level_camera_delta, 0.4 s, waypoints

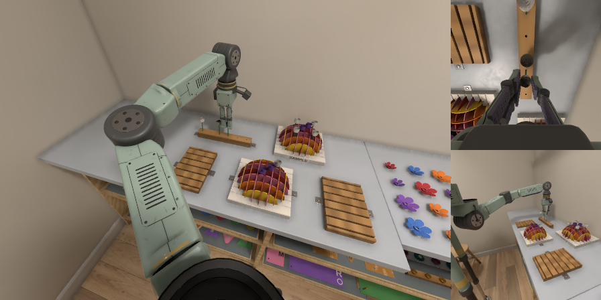R 10 416 591, 3 100 -1, 31 0 95, 20. Base. Camera 514, 0 70 72, 100 0 0

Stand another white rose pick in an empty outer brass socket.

R500498500500500500498 B500500500
